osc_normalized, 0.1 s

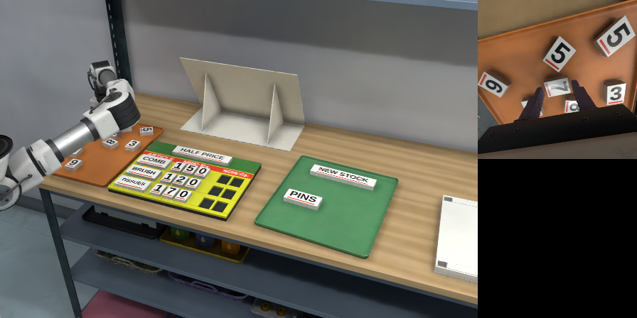R 692 345 912, 0 1 -100, 52 -85 -1, 54. Base. Camera 103 -1171 1801, 51 67 -55, 79 -61 -1

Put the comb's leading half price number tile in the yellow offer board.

[0.002, 0.000, -0.009, 0.000, 0.000, 0.000, 0.02, 0.000, 0.000, 0.000]
